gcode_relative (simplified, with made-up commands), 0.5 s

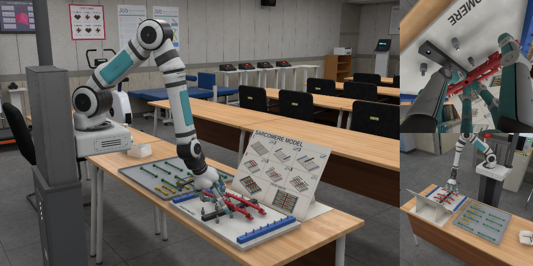R 429 -279 804, 50 7 -86, 86 9 50, 11, tips 0 -14 145, 92 -30 144, 7 11 144, -7 12 145, -94 -30 143. Base. Camera -332 -1441 1404, 50 83 -24, 86 -51 -1

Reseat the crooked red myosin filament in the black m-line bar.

G91 G1 X-4.4 Y-9.9 Z5.2 A0.0 B12.6 C-0.6 S11.3
M100 (index) -1.2 0.1 0.4
M100 (middle) 0.9 0.0 0.0
